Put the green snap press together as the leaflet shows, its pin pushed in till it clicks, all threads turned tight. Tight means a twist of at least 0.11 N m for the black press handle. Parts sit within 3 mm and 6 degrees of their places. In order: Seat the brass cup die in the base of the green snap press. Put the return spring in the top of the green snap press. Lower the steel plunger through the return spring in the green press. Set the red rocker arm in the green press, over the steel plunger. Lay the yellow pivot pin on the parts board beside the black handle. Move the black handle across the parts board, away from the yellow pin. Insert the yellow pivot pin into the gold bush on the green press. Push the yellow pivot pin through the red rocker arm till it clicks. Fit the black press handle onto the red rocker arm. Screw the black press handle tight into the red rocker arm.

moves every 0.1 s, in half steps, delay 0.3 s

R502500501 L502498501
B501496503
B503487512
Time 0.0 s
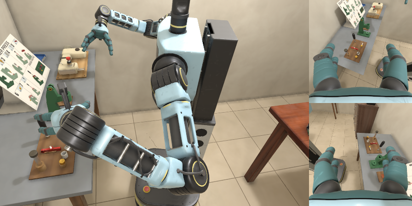C541 R436618481500546411401485492112t519434631i519566631m481566631r481434631e502622555 L442604352452555568584507553111t519566631i519434631m481434631r481566631e526623319

B507474524
B510462535
B513453543
R501500509 L501498509 B516446549
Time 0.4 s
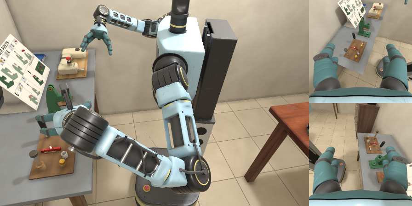C541 R434617481502546411402485490112t519434631i519566631m481566631r481434631e500622557 L443604352450555567583507555111t519566631i519434631m481434631r481566631e527623322

B517442554
B518441555
B517444553
B515449548
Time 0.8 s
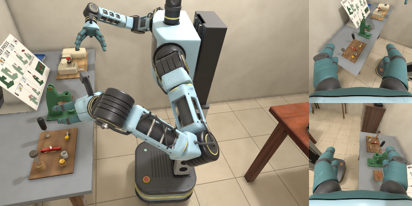C541 R426618489512546412404485479112t519434631i519566631m481566631r481434631e481622571 L450603362443555561576508565111t519566631i519434631m481434631r481566631e537623341

B512456541
B510465532
B506477522
B503489510
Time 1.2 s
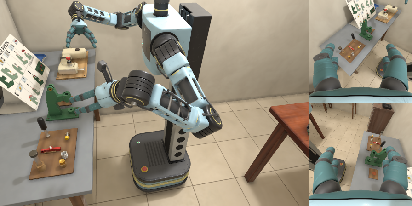C541 R411618496528546416409485462112t519434631i519566631m481566631r481434631e453622585 L457604375433555550563507577111t519566631i519434631m481434631r481566631e547623368

hold
hold
hold
hold
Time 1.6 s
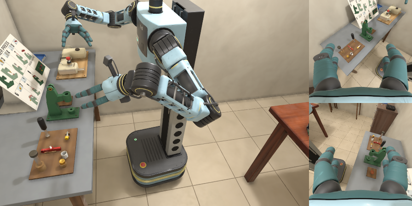C541 R406618498532546417411485457112t519434631i519566631m481566631r481434631e441622590 L459604380430555546559507581111t519566631i519434631m481434631r481566631e550623380

hold
L488512491499496497500t500490500i500510500m500510500r500490500
L480530480500488494500t500488500i500512500m500512500r500488500
L469558493500478487500t500489500i500511500m500511500r500489500
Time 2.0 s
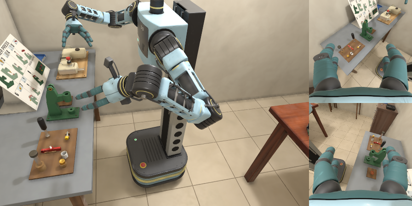C541 R407618497532546417411485457112t519434631i519566631m481566631r481434631e441621590 L459604379430555546559507580111t519566631i519434631m481434631r481566631e550623380

L464580516500472483500t500489500i500511500m500511500r500489500
L464594540499466480500t500489500i500511500m500511500r500489500
L463596552499464480500t500489500i500511500m500511500r500489500
L464598555499462480500t500489500i500511500m500511500r500489500e525492514
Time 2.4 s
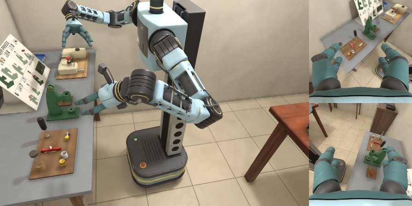C541 R407618497532546417411485457112t519434631i519566631m481566631r481434631e441621590 L455611377430559540552504585091t519553631i519446631m481446631r481554631e550623380

L464598551499462480500t500489500i500511500m500511500r500489500
L460602545500462478500t500489500i500511500m500511500r500489500
L454604536500462478500t500488500i500511500m500511500r500489500
L448604523500462478500t500493500i500512500m500512500r500488500
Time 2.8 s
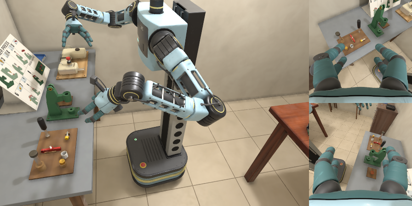C541 R407618497532546417411485457112t519434631i519566631m481566631r481434631e441621590 L448628385431568525533499594064t519539631i519458631m481458631r481542631e554624383

L444604513499464480500t500494500i500505500m500505500r500495500
L443598498501466481500i500506499m500506499r500494499
L448590485500468483500t500494498i500507498m500507498r500493498e393374428
L451584465498466482500t500499500i500503500m500503500r500497500e359324438
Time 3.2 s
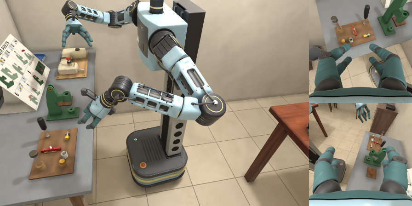C541 R407618497532546417411485457112t519434631i519566631m481566631r481434631e441622590 L440647390437577509510496599039t519527632i519471632m481471632r481529632e551618378

L450586451499466480500i500501500m500501500r500499500e323314466
L445588443499466480500e312360496
L443588440499466480500e330424515
L451580448500468483500e361472523
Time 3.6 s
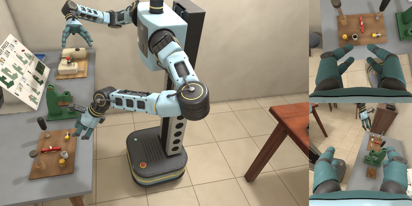C541 R407618497532546417411485457112t519434631i519566631m481566631r481434631e441621590 L430663386445583497490497599030t519523631i519476631m481476631r481524631e533598365

L464566459500476487500e398500522
L478546473501484492500
L490524486
L498508495498496499500
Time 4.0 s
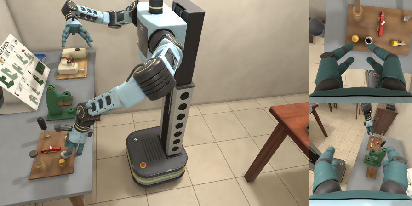C541 R406618497532546417411485457112t519434631i519566631m481566631r481434631e441622591 L421678375457589487470499595032t519524631i519476631m481476631r481524631e504580366

hold
hold
hold
L497508497500498500500
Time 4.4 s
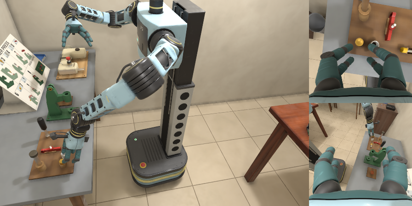C541 R407618497532546417411485457112t519434631i519566631m481566631r481434631e441621591 L419683372460590485465500594032t519524631i519476631m481476631r481524631e496581368

L492518493e471500510
L490526492502498501500e454492519
L489526494e445486526
L493522495e450488526
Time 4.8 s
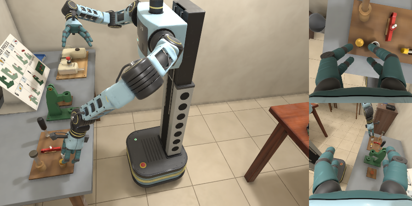C541 R407618497532546417411485457112t519434631i519566631m481566631r481434631e441621591 L419684372460590484465501594032t519524631i519476631m481476631r481524631e495581368

L495516496t500493499i500505500m500505500r500494500e457488524
L496510499t500487499i500512500m500512500r500488500e467492520
L498506499t500488500e475492516
Lt500499499i500503499m500503499r500497499e486500508
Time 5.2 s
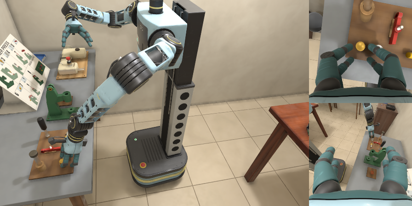C541 R406618497532546417411485457112t519434631i519566631m481566631r481434631e441622591 L416688371460590485464500593031t519524631i519476631m481476631r481524631e487579372

Lt500493496i500513494m500510495r500490495
Lt500485492i500525487m500520489r500480489
Lt500481491i500529485m500524486r500475486
Lm500517490r500483490
